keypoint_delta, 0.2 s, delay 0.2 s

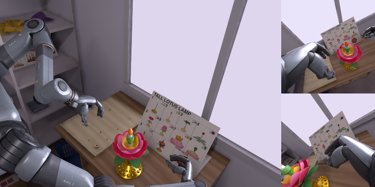R 178 849 636, -69 24 68, 70 -1 71, 12, tips 17 33 123, 25 61 125, 6 61 124, -13 40 67. L -172 693 727, 19 97 -13, -65 3 -76, 60, tips 17 -8 124, 27 -85 124, 6 -85 124, -13 -40 66. Base. Camera 1034, 3 60 80, 100 -5 0

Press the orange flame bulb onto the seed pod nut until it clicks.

R501501500496499497502499503t500500500i500500500m500500501r500500500 L497502500497500497502500505t500500500i500499500m500499500r500500500 B500500500
